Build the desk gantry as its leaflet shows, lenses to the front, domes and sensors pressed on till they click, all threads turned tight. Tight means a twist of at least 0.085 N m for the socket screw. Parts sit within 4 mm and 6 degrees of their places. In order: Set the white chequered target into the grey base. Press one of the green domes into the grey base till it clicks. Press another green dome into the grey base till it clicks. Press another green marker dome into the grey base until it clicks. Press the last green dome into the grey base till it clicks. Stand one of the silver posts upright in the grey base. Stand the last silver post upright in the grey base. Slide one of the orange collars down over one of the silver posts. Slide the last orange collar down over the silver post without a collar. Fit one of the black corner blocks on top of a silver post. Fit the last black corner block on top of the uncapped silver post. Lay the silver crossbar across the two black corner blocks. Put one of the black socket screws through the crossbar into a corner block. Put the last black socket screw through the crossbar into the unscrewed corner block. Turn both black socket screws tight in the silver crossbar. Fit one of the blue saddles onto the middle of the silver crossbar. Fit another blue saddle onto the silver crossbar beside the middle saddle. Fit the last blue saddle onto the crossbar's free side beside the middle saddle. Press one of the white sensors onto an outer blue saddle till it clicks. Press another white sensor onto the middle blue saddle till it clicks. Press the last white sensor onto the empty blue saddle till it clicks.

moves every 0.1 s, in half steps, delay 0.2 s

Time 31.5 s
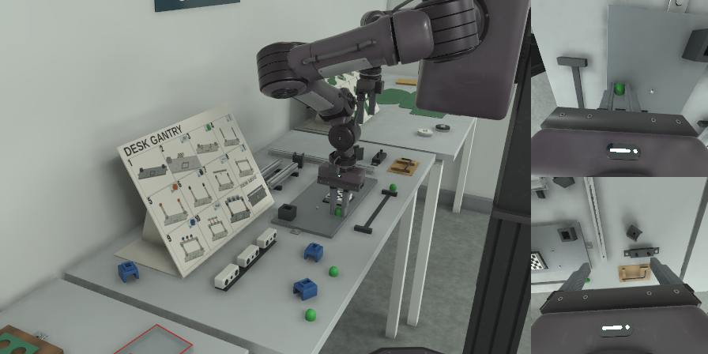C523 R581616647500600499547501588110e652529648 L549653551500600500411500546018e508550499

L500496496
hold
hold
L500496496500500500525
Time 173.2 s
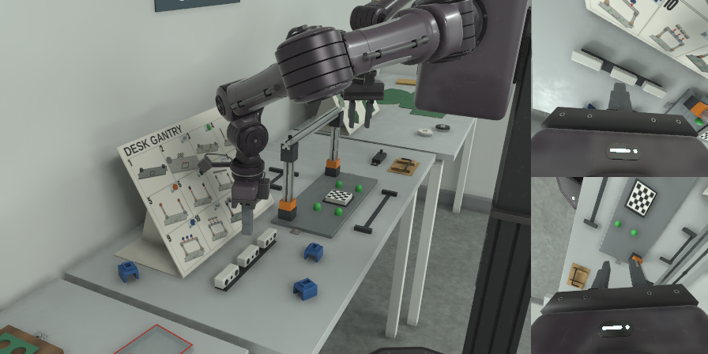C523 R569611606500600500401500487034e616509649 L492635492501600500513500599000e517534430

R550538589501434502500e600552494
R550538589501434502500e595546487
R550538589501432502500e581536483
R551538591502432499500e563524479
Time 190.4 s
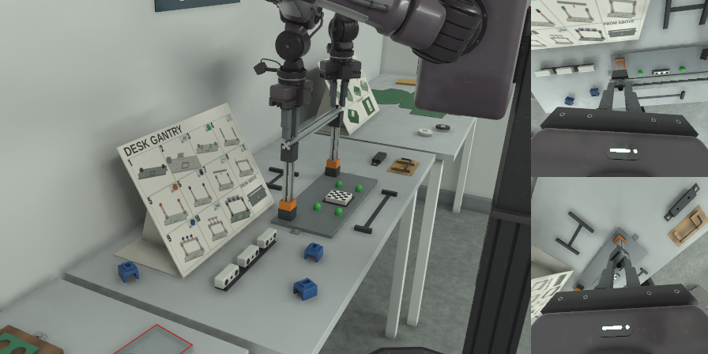C523 R554599619500600500595500530019e617500646 L516599545500600500562500579019e504504477

hold
R501498497500500500481 L502498499500500500481
hold
hold
R504500498
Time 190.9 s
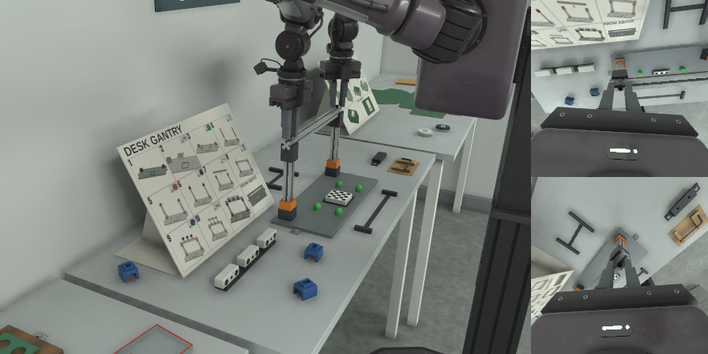C523 R554599619500600500595500530019e616500646 L516599545500600500562500579019e504504477

hold
hold
hold
hold
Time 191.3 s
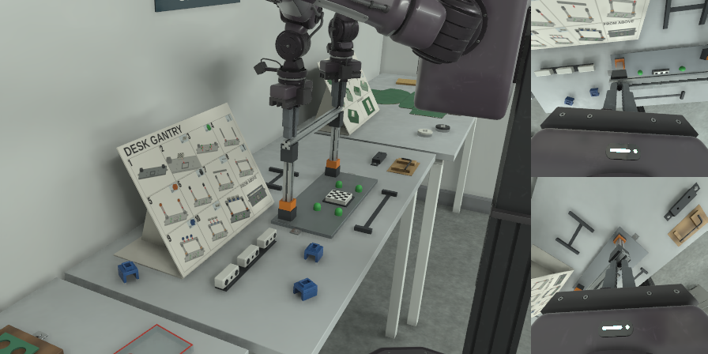C523 R554598619500600500595500530008e617500646 L516599545500600500562500579009e504504477

R501500497502526499500 L501500497500526500500
R501502497502572499500e493502499 L501500497500574500500e504486507
R501502497500604500500 L501500497500606500500
R502502499500614500500 L501502497500614500500e508478507
R502502499500616500500 L501502497500616500500
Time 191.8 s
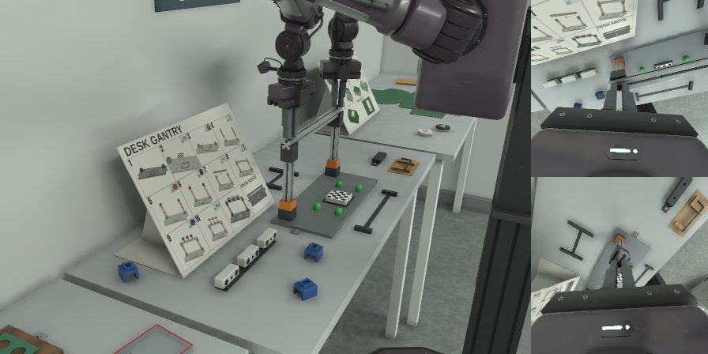C523 R554599619500600500600500505008e616500646 L515599545500600500580500560009e505502477

R502502499501616502500e497512504 L503502496500616500500
R504502498500616500500 L503502496500616500500
R503502496500616500500 L501502497500616500500e511476512
R502502499500616500500 L501502497500616500500
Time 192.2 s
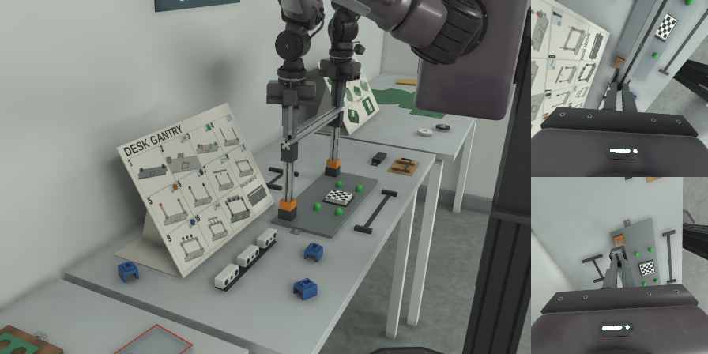C523 R554599619500600500568500427008e617503647 L516599545500600500597500477009e506497479

R502502499500616500500e496508502 L503502496500616500500
R501502497500618500500 L503502496500616500500
R501502497500618500500 L501502497500616500500e515476517
R504502498500616500500 L501502497500616500500e511482512
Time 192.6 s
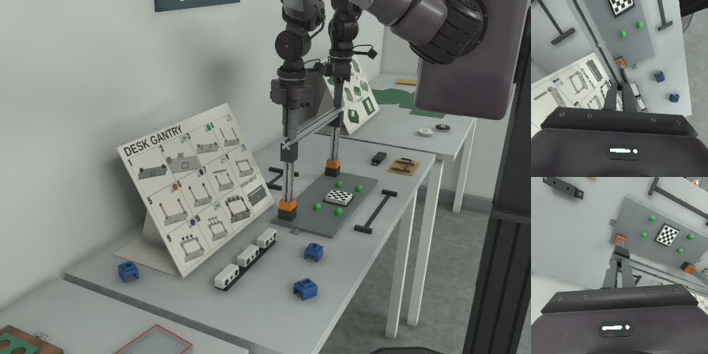C523 R554599619500600500476500403008e617506648 L516599545500600500533500406009e509491481

R504502498500616500500 L503502496498616501500e502496508
R501502497500616500500 L502502495498616501500e497506504
R501502497500616500500e492492497 L500502496500616500500e498504501
R501502497500616500500 L501502497500616500500
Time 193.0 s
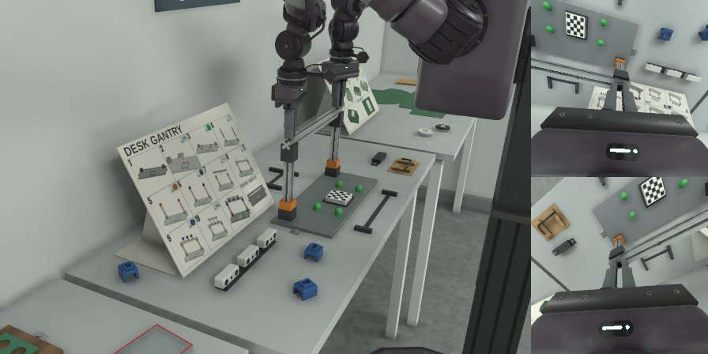C523 R554599619500600500415500447008e618508649 L516599546500600500458500409009e511488482

R501502497500616500500e493502499 L501502497500616500500e497504504
R504502498500616500500 L503500496500616500500
R501502497500616500500e496506500 L501500497500616500500e496506502
R501502497500616500500e495492498 L501500497500616500500
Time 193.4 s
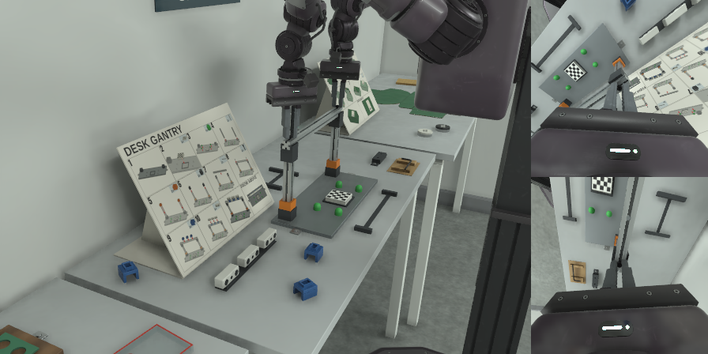C523 R554599619500600500409500542008e617508649 L516599545500600500401500487009e511488482

R501502497500616500500 L501500497500616500500e496508502
R504502498500616500500e496506500 L501500497498616501500
R502502499498616501500 L501500497500616500500e497506504
R502502499498616501500 L501500497500616500500
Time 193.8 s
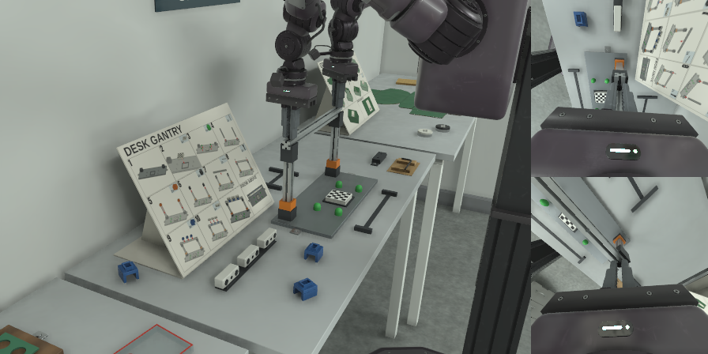C523 R554599619500600501464500593008e617508648 L516599545500600500420500560009e511488482

R501502497500616500500e496508502 L501500497500614500500
R501502497500590500500 L501500497500590500500
R501502497500542500500 L501500497500542500500
R502502499500512500500 L501500497500510500500
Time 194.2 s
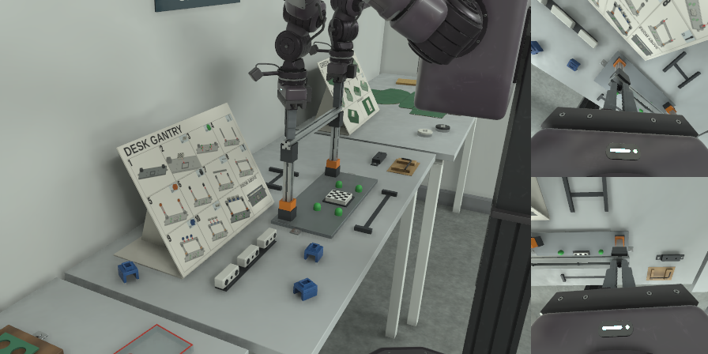C523 R554599619500600500550500587008e618510649 L516599545500600500495500600009e512487483

hold
hold
hold
R501502497500498500511 L501500497498500501510
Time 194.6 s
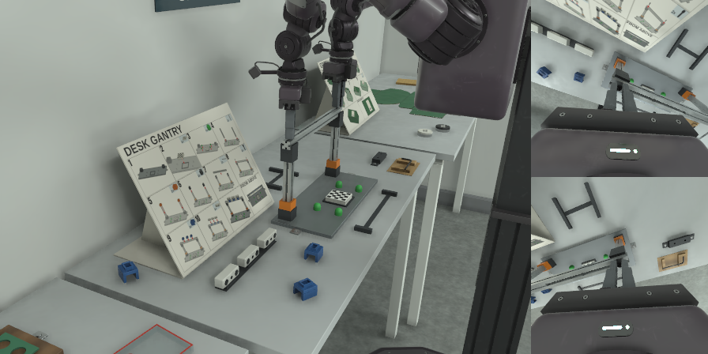C523 R554599619500600500565500576008e618510649 L516599545500600500514500599009e513486483

hold
L501500497500500500500
hold
hold
hold
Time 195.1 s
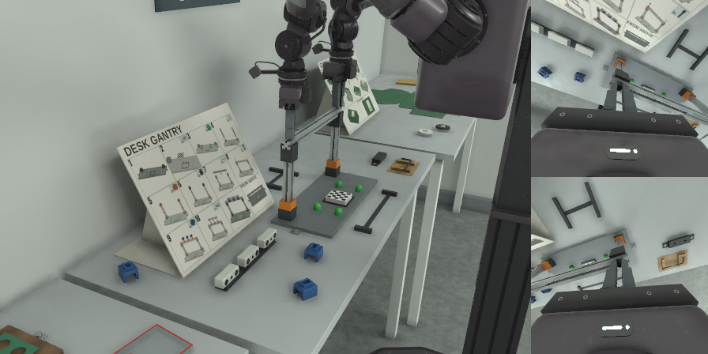C523 R554599619500600500565500576008e618510649 L516599545500600500514500599009e513485483

R503496496500474500500 L502498499500474500500
R503496496500428500500 L504498498500428500500
R501498497500396500500e494488496 L503500496500396500500
R501500497500386500500 L501500497500388500500
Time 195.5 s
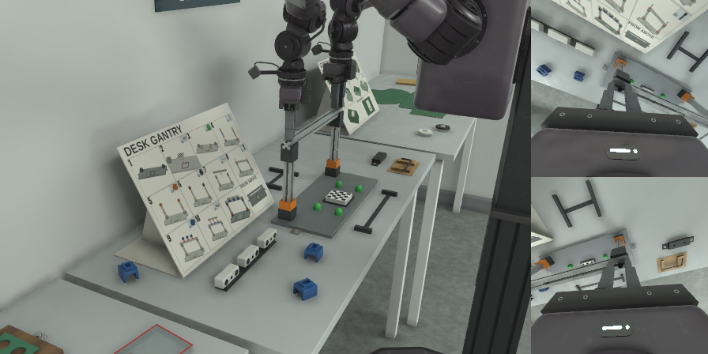C523 R554599619500600500552500585019e618510649 L515599545500600500499500600019e512487483

R501498497501384502500 L501500497500386500500
R501498497500384500500e494486496 L501498497501386502500
R502498499502384499500 L501498497501386502500
R502498499502384499500 L501500497500386500500
